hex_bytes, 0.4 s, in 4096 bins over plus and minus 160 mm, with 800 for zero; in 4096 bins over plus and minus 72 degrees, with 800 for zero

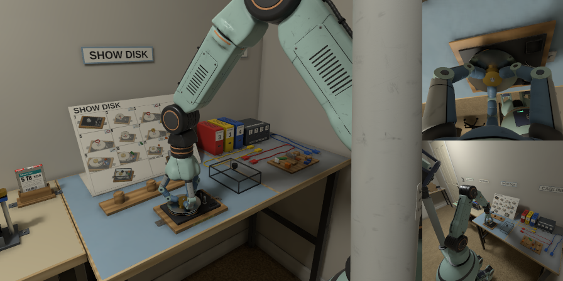R -75 427 647, 0 100 1, 100 0 -6, 27, tips 0 -22 131, 19 10 132, -19 10 132. Base. Camera 464, 0 35 94, 100 0 0

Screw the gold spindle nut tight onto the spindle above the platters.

800800800800800800C828007318729358538C07228D18B4800800800
